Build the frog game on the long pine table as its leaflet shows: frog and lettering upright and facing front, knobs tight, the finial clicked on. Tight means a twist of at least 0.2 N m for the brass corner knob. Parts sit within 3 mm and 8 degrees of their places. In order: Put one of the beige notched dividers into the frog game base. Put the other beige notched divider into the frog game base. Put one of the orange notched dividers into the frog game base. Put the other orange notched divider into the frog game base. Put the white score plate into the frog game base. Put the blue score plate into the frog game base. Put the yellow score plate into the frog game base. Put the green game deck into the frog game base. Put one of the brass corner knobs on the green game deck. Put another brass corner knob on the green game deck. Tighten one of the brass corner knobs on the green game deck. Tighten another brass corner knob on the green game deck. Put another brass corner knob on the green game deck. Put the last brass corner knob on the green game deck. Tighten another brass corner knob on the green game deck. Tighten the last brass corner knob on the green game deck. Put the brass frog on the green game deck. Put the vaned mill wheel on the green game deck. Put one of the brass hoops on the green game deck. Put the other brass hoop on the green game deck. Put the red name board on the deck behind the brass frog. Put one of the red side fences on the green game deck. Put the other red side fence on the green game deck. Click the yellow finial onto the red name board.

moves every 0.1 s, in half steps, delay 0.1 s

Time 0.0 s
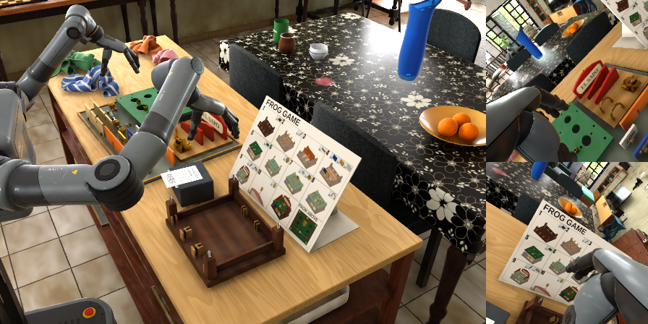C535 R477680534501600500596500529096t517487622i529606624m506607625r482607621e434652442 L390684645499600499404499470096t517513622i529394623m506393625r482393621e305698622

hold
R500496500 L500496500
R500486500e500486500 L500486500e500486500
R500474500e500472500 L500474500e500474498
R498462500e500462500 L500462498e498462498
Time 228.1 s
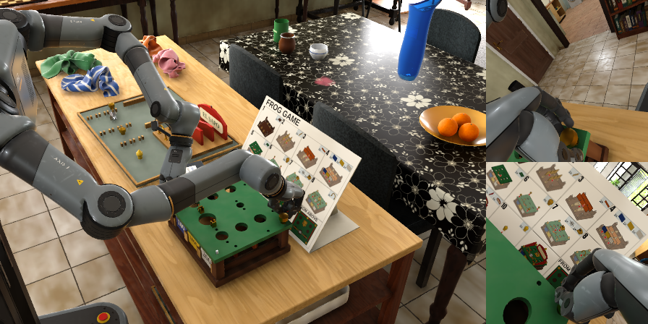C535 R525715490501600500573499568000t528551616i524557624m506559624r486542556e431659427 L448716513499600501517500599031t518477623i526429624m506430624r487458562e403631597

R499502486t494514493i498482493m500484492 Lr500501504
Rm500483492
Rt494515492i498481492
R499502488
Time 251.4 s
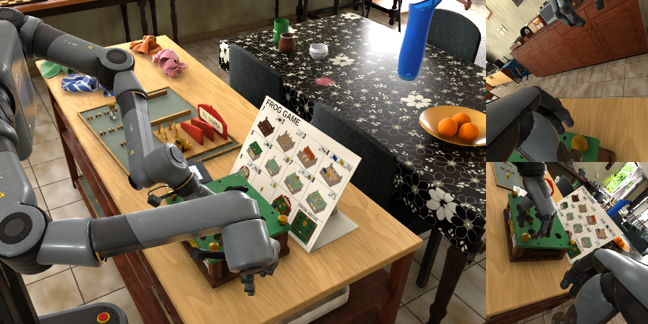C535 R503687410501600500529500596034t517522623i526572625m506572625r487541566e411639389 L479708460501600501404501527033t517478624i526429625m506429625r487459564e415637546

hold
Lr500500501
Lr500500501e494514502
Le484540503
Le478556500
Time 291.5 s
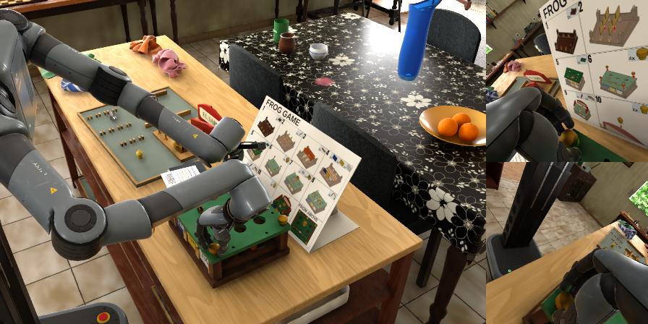C535 R480715460501600500424501564026t517526624i525567625m506567625r487540567e425651408 L493715538500600500498500400026t517474623i525432625m506433625r487460567e409649545

Rt500504499i500496499m500498499
Rt501516495i499491497m500493497r500500498 Lt500497500
Rt503525491i499487495m500489495r500500497 Lt501490498i500505499m500505498r500500499
Lt503477492i499511496m500511495r500500497
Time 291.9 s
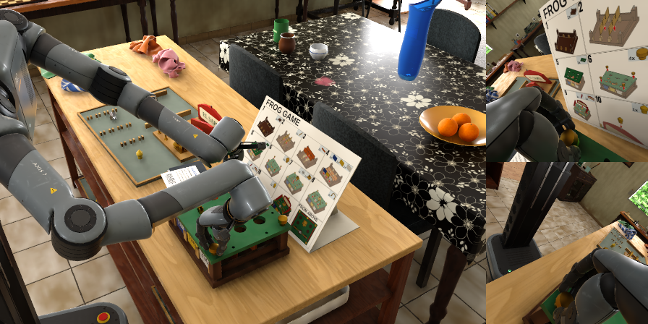C535 R480715459501600500424501564018t517529623i525564625m506564624r487540566e425651408 L493715538500600500498500400021t517472623i525435625m506436625r487460567e409649545

Rt503524492i499487496m500489496r500500497 Lt504468486i499516494m500516492
Rt503523492r500500497 Lt503471488i499514494m500514493r500500497
R498498500500512500500t503522492m500490496 L500498500500512500500i499515495m500515494r500500497e502504534
R498498500500534500500t502520494i499489497m500491497r500500497 L500498500500536500500t503473489r500500497
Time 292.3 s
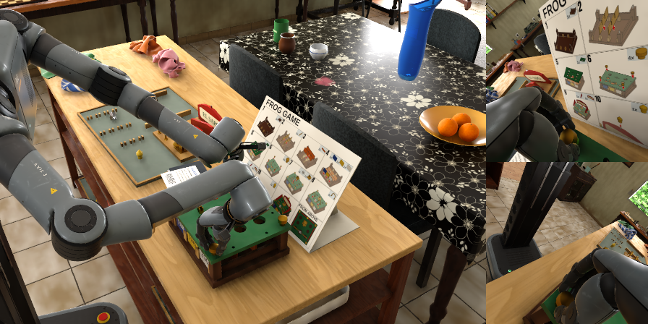C535 R480715459501600500424501565017t517530623i525563625m506563624r487540562e424651407 L493715537500600500497500400017t517469623i525436624m506437624r487460563e410649548

R498498502500550500500t502517495i499490497m500492497 L500498500500552500500t503475490i499514495m500514494r500500497e488516593
R498498502500554500500t502516495m500493497r500501497 L498498500500558500500t503478492i499513496m500513495r500500497
R498500500500568500500t502514496i499492498m500494498 L498500500500572500500t503481494i499511497m500511496
R498500500500588498500t502511497i500494498m500496498r500501498 L500500500498594500500t502483495i499509497m500510496r500499497
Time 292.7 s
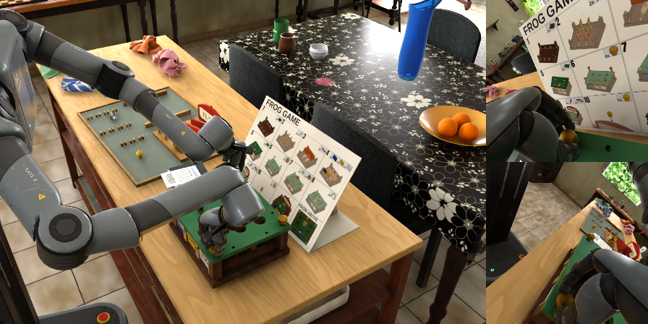C535 R480715459500600499454501589018t516529623i525563625m506563624r487541559e416651399 L493715537500600501459501409017t516470623i525436624m506437624r487460560e407653567

R498500502500602498500t502510497r500501498 L498500500498608500500t502485496i499508498m500509497
R498502500500606500500t502509498m500496499 L498500500498612500500t502487496i499507498m500507497
R498502502500604500500t502511497m500496499r500501499e424514467 L498500500498610500500i500506498r500499499
R498500502500602498500t503516496i499492498m500493498e421544489 L496500500498608500500t501488496
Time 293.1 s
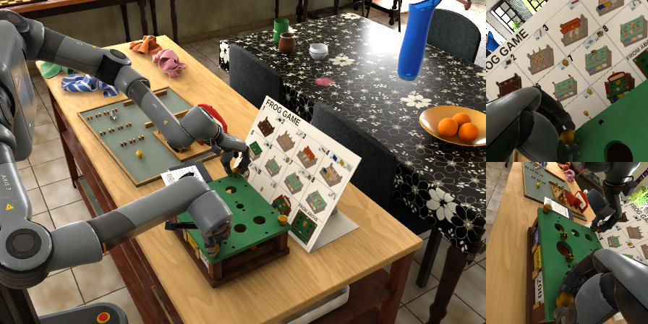C535 R480715460500600499519501598018t516529623i525563625m506564624r487542557e404649390 L492716537499600501410500457018t517471623i525436624m506437624r487459557e401652585

R498500502500596498500t503518494i499491497m500493497 L496498500500600500500t501485496i499508498m500508497r500498499
R498500502500586498500t503518495i499490497m500492497e440570528 L498498502498590500500t501480494i499511497m500511496e502446534
R498500502500578498500t503516495i499491497 L498500502498582500500t502476492i499514496m500513495
R498500502500570498500m500493498 L498500502498572500500t502477492i499513496
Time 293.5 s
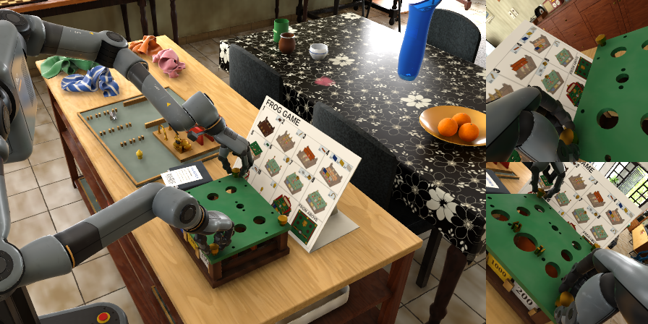C535 R480715460500600500579500561018t516530623i525563625m506564624r486542556e389661391 L492716538499600501405499531017t517470623i525436625m506437624r486457556e399642597

R498500502498562498500t503515496 L498498502498564500500t502480493i499512496m500512495
R498500502498556500500t503514496i499492498 L500498504500558500500t502482494i499511497m500511496
R498500502498556500500 L500498502502558500500t501484495i499510497m500510496
R498500502498564500500t502513497 L500498502502566502500t501485495i499509497m500509496e513542457
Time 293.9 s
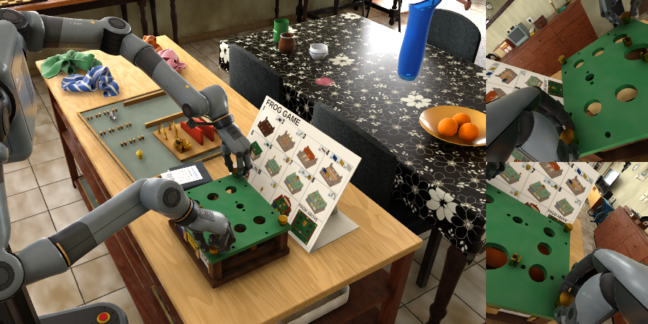C535 R480715460501600501599499511018t517530623i525564625m506564625r486542556e382676405 L492716538500600501436499577017t517470623i525436625m506437625r486457556e404634594

R500500504498572500500t502512497m500494498 L500498504500574502500t500486496m500508497
R500500504498568502500t502511497i499492498 L500498504498572502500t500487496i499508498
R498500502498540502500t502510497i499494498m500495498 L498498502500544500500t500486496
Rt502509497m500496498
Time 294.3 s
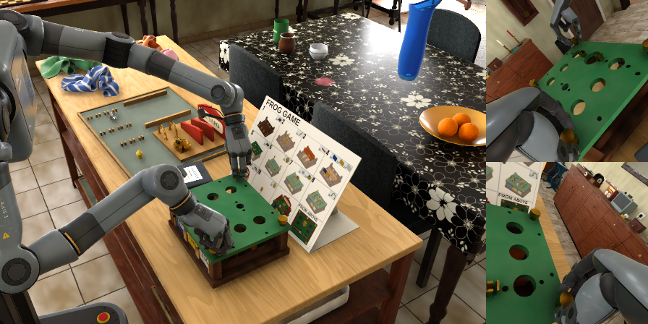C535 R480715460501600501593500463018t516529623i525563625m506564625r486542556e384683417 L492716538500600500482500598018t517471623i525436625m506437625r486457556e409640581

Rt502508498i500495499m500497499
R496500504498500500500t502510498m500496499
Rt503515496i499491497m500493497 L498500502500500502500t501487497
R498500502t503516496i499490497m500492497 Lt501488497i500507498m500507497
